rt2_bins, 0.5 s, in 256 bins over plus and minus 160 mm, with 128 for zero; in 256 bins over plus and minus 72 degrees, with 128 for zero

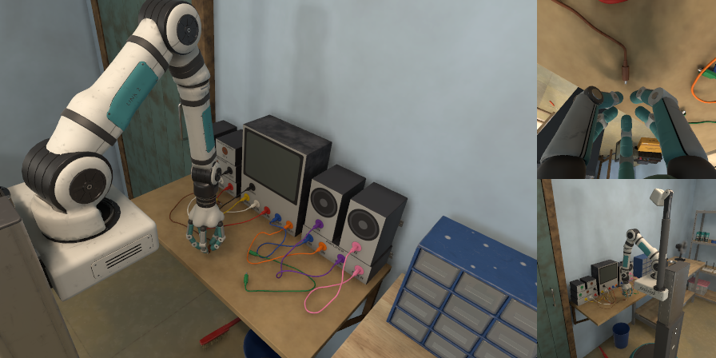R 391 34 63, -10 -9 -99, -24 -97 11, 28, tips 0 -22 146, 21 -7 147, 13 18 147, -13 18 146, -21 -7 146. Base. Camera -96 -623 853, 63 55 -55, 69 -72 7

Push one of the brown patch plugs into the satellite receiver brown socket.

0 138 138 123 128 129 127 209 128 128 128 128 128 128 128 128 128 128 128 128 128 128 128 128 128 128
